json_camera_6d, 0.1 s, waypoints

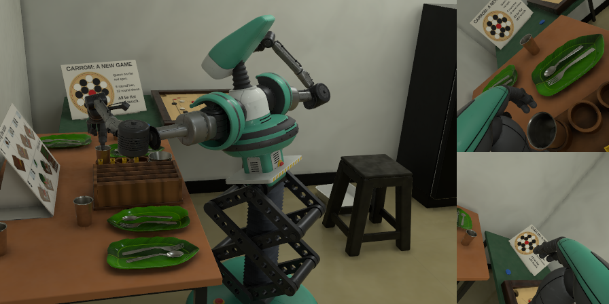R -10 -390 2279, -48 74 47, -81 -58 11, 96, tips 15 -12 123, 21 106 124, 4 106 125, -13 107 122, -28 104 102. L -481 -35 1969, -4 93 36, 23 36 -90, 68, tips 15 -5 124, 24 -89 125, 6 -88 126, -10 -40 65, -22 -40 59. Base. Camera 816, 4 -93 -36
{"right": {"position": [-0.010, -0.390, 2.279], "rotation": [-0.354, 0.327, -0.876, -0.805, -0.583, 0.108], "gripper": 0.096, "thumb": [0.015, -0.012, 0.123], "index": [0.021, 0.106, 0.124], "middle": [0.004, 0.106, 0.125], "ring": [-0.013, 0.107, 0.122], "little": [-0.028, 0.104, 0.102]}, "left": {"position": [-0.481, -0.035, 1.969], "rotation": [0.972, -0.045, 0.231, 0.232, 0.358, -0.904], "gripper": 0.068, "thumb": [0.015, -0.005, 0.124], "index": [0.024, -0.089, 0.125], "middle": [0.006, -0.088, 0.126], "ring": [-0.010, -0.040, 0.065], "little": [-0.022, -0.040, 0.059]}, "base": [0.000, 0.000, 0.000]}

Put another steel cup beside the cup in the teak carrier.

{"right": {"position": [-0.010, -0.390, 2.279], "rotation": [-0.354, 0.327, -0.876, -0.805, -0.583, 0.108], "gripper": 0.096, "thumb": [0.015, -0.012, 0.123], "index": [0.021, 0.106, 0.124], "middle": [0.004, 0.106, 0.125], "ring": [-0.013, 0.107, 0.122], "little": [-0.028, 0.104, 0.102]}, "left": {"position": [-0.480, -0.043, 1.966], "rotation": [0.972, -0.046, 0.230, 0.231, 0.357, -0.905], "gripper": 0.068, "thumb": [0.015, -0.005, 0.124], "index": [0.024, -0.089, 0.125], "middle": [0.006, -0.089, 0.126], "ring": [-0.010, -0.040, 0.065], "little": [-0.022, -0.040, 0.059]}, "base": [0.000, 0.000, -0.001]}
